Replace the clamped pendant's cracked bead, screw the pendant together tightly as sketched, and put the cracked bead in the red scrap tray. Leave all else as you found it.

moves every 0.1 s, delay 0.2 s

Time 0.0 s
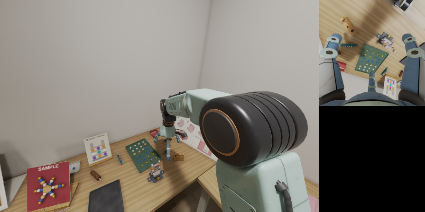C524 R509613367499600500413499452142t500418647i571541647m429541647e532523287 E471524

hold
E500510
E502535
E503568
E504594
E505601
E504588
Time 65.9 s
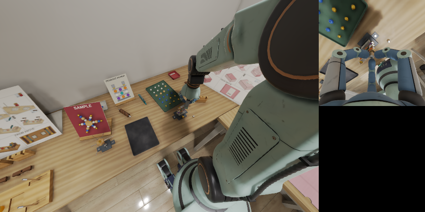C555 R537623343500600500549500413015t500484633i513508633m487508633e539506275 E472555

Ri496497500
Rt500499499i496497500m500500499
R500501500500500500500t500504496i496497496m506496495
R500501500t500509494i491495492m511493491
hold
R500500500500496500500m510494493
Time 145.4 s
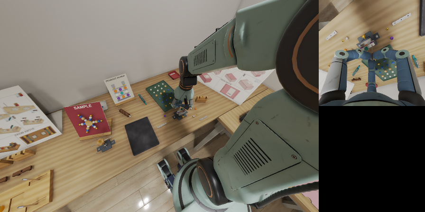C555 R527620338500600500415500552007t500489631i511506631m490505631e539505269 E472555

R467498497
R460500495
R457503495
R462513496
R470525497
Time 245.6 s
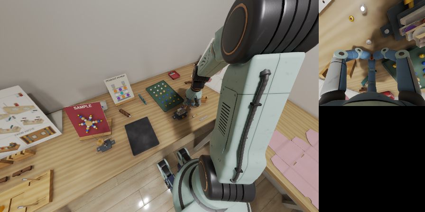C555 R550643358500600500415500553007t500488631i510506631m491505631e541515299 E472555

R498456498
R494458494
R483468485
R473479476
R468490470
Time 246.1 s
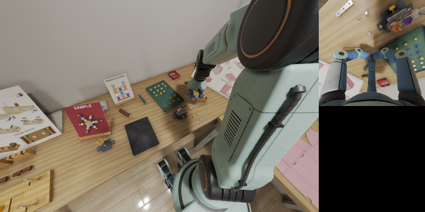C555 R548622357500600501415500553007t500488631i510506631m491505631e540508283 E472555

R467497470
R471500473
R476502478499500501500
R482505484
R489507490
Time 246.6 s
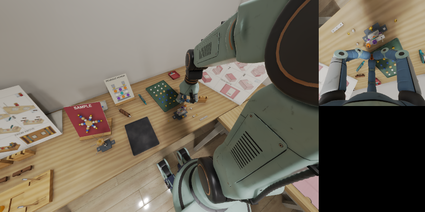C555 R532618342501600501415500552007t500488631i510506631m491505631e539505269 E472555

R495508495
R498506499
hold
R500501500
hold
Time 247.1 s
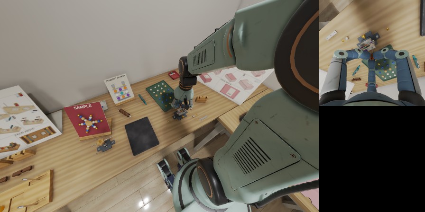C555 R528621338500600500415500553007t500488631i510506631m491505631e539505270 E472555

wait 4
R500502500
R500503500
R500503500
R500503500
R500504500
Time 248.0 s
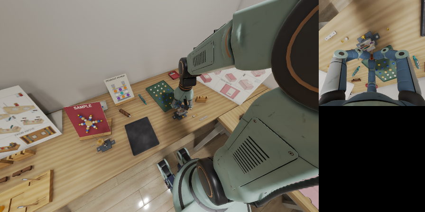C555 R528622338500600500415500553007t500488631i510506631m491505631e539505270 E472555

R500504500
R500505500
R500507500
R500510500
R500513500
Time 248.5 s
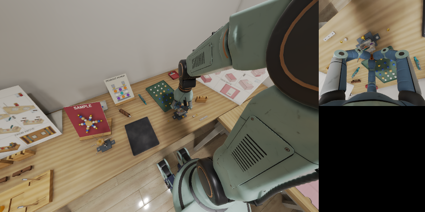C555 R528624338500600500415500553007t500488631i510506631m491505631e539506272 E472555

R500512500
R500510500
hold
hold
hold
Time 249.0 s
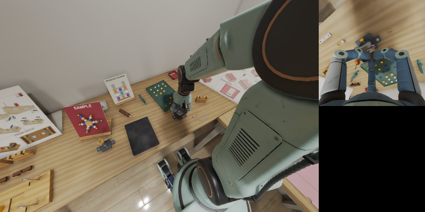C555 R528630338500600500415500553007t500488631i510506631m491505631e538507276 E472555

hold
R500500500t500509494i488494492m511494492
Rt500503498i496498497m504498497
Rt500499500i501500500m499500500
Rt500497500i503501500m498501500
Rt500496500i503501500m497502500
